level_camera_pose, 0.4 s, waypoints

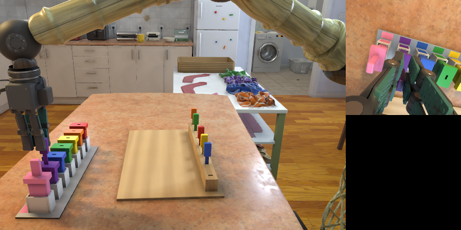R -318 299 642, 1 100 1, 2 -1 100, 11. Base. Camera 454, 0 34 94, 100 -1 0
R421575410501600501502499600011 B500500500

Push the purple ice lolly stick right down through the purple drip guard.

R421583410501600501502499600000
